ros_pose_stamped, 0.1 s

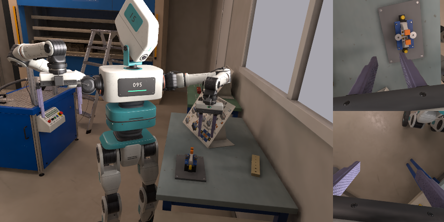R 284 -370 326, 0 0 -100, 0 100 0, 128. L 409 275 187, 1 -1 -100, -54 -84 0, 51. Base. Camera 1279 -382 678, -84 42 -33, 42 90 6
right_pose: {position: {x: 0.2835, y: -0.3700, z: 0.3262}, orientation: {x: 0.000, y: 1.000, z: 0.001, w: 0.000}}
right_gripper: {position: 0.1280}
left_pose: {position: {x: 0.4094, y: 0.2752, z: 0.1866}, orientation: {x: 0.960, y: -0.280, z: 0.005, w: 0.002}}
left_gripper: {position: 0.0505}
base: {forward: 0.0000, left: 0.0000, turn_left: 0.000}

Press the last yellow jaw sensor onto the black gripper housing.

right_pose: {position: {x: 0.2838, y: -0.3702, z: 0.3258}, orientation: {x: 0.000, y: 1.000, z: 0.000, w: 0.000}}
left_pose: {position: {x: 0.3895, y: 0.3176, z: 0.1950}, orientation: {x: 0.960, y: -0.281, z: -0.003, w: 0.000}}
